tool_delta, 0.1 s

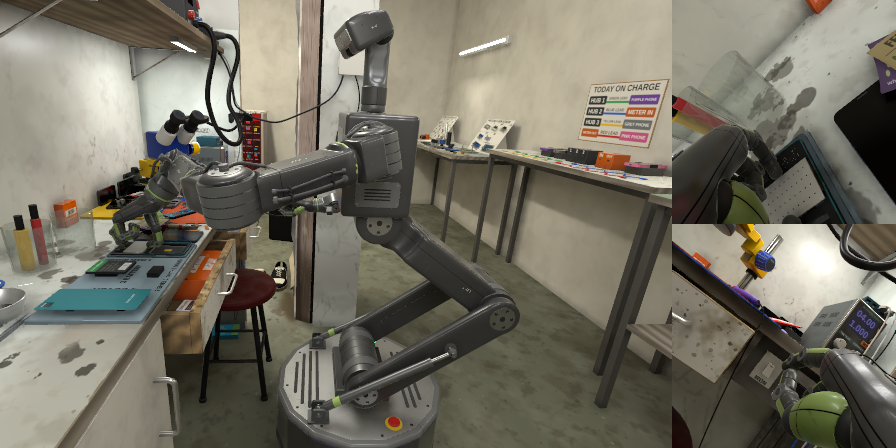R -194 434 1417, -70 70 -9, -70 -71 -9, 0, tips 33 78 95, 29 110 121, 6 40 64, -10 38 59, -22 38 54. L -445 338 803, -1 100 -7, 100 2 7, 22, tips 17 -20 107, 17 -71 108, 6 -45 65, -10 -42 57, -22 -41 52. Base. Camera 1071, 2 30 95, 100 -5 0

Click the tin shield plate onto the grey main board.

Rt500499500i500500500m500500501r500500500l500500500 L500500500500500500485t500497499i501505498m500500500r500500500l501500500
